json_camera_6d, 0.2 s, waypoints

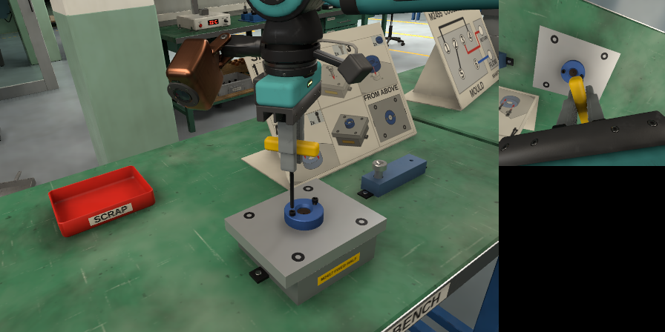R 58 -11 509, 7 87 48, -43 46 -78, 15. Camera 422, -7 -87 -48
{"arm": {"position": [0.058, -0.011, 0.509], "rotation": [0.899, 0.156, -0.409, -0.433, 0.459, -0.776], "gripper": 0.015}}

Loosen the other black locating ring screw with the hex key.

{"arm": {"position": [0.058, -0.012, 0.509], "rotation": [0.526, 0.379, -0.761, -0.848, 0.306, -0.433], "gripper": 0.000}}
